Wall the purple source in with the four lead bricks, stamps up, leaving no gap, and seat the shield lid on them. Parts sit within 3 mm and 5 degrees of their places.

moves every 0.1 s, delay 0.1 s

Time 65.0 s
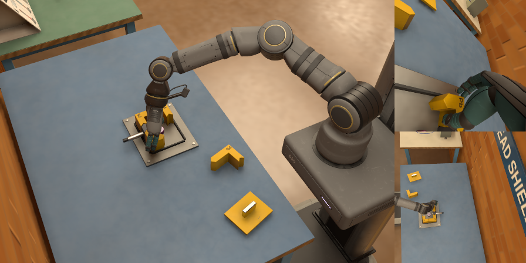C550 R465763458485599506486504401048t514509604i516570605m503569605e548695485

R530474494499492495500
R547478491499487493500t500501500m500499500
R560485488498484491500e529480515
R569492487498481490500
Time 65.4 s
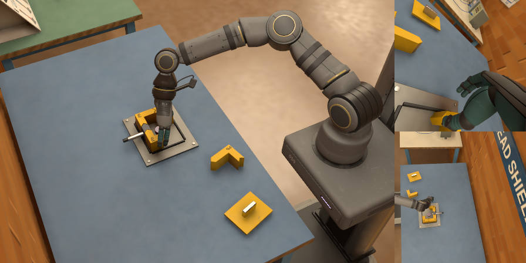C550 R475755456489599504497504400048t513509604i518569605m504570605e552688487

R573496487499480489500
R574500486499480488500
R572502486500480488500
R563506488500483490500
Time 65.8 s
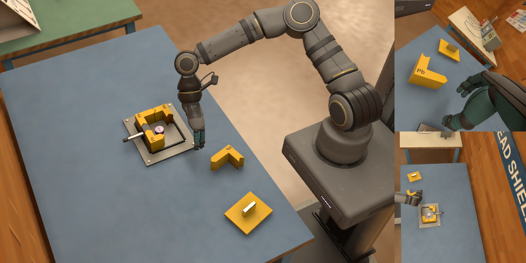C550 R500753452500600502519502402047t513509604i518569605m503569605e562682492

R551508490501486492500
R534508493500491494500
R519506496500495496500
R507504498
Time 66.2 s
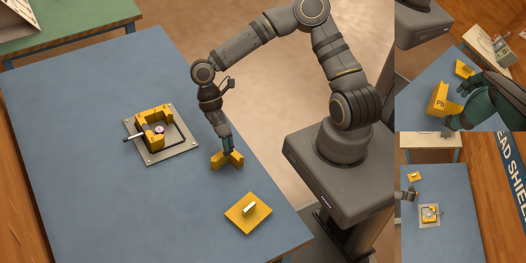C550 R516756449508600503533500406047t513509604i518569605m503569605e568678492

R502502499500499499500
hold
hold
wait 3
R498500499
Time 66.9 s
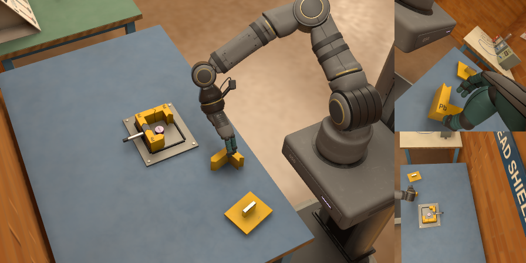C550 R517757449510599503535500406047t513509604i518569605m503569605e568678493

hold
hold
R500500500
hold
hold
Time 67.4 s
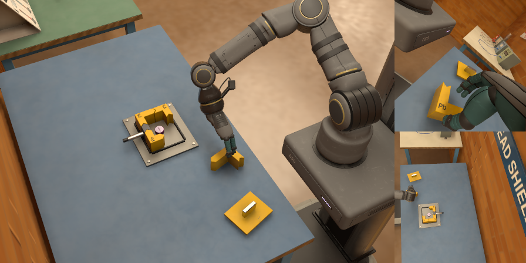C550 R517757448510599503535500406047t513509604i518569605m503569605e568678493

R499502500t500503500i500497500m500497500
R499505499t500505500i500495500m500495500
R499512499500501500500i500495500m500495500
R499519499t500505500i500495500m500495500
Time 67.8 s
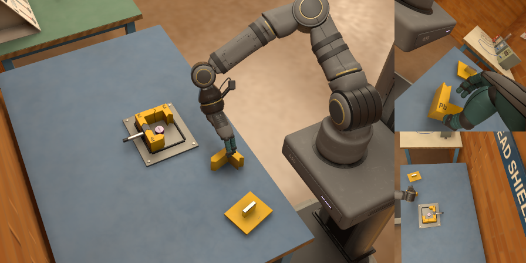C550 R517757448510599503535500406043t513511604i518567605m503567605e568679493

R500524499t500504500i500495500m500495500
R499524499t499504500i500495500m500495500
R500519499t499504500i500495500m500495500
R500513500t500504500i500495500m500495500
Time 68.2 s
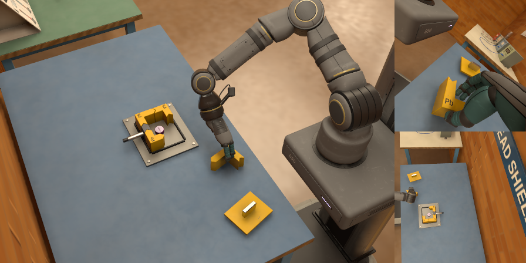C550 R517764448510599503534500406032t513516604i518561605m503561605e566682493

Rt500504500i500495500m500495500
Rt500504500i500495500m500499500
Rt500499500i500495500m500501500
Rt500499500i500494500
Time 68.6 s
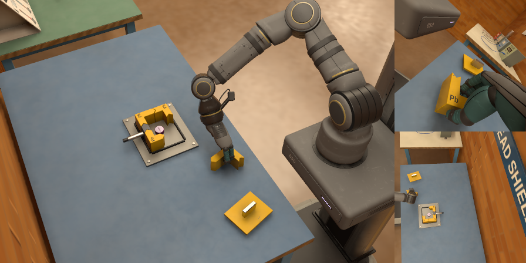C550 R517767448510599503534500406025t513519605i517557606m503557606e565683494

Ri500493500
Ri500492500
Ri500491499
R500500501i501489499
